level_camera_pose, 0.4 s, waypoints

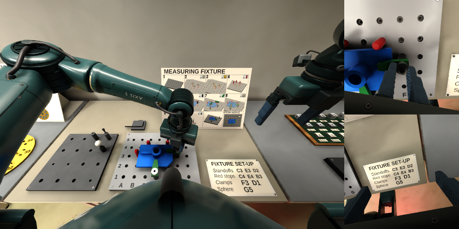R 306 235 221, 0 100 0, 100 0 0, 110. L 20 387 225, -1 100 1, 96 1 -29, 19. Base. Head 0 44. Camera 477, 0 69 72, 100 0 0
R577559305500600500600500500110 L505597306499600501596501471019 B500500500 E500500

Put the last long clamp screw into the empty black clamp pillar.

R576559305 L504593306499600501597501476019
